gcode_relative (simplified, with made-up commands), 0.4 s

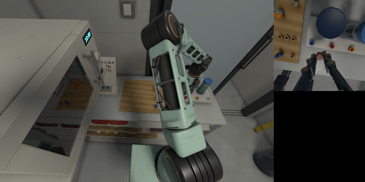R 477 -163 127, -1 0 -100, 42 -91 0, 22. Base. Camera -6 139 759, 61 3 -79, 5 -100 0

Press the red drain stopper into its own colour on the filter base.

G91 G1 X21.2 Y-45.7 Z-29.9 A0.2 B-0.1 C-7.7 S0.1
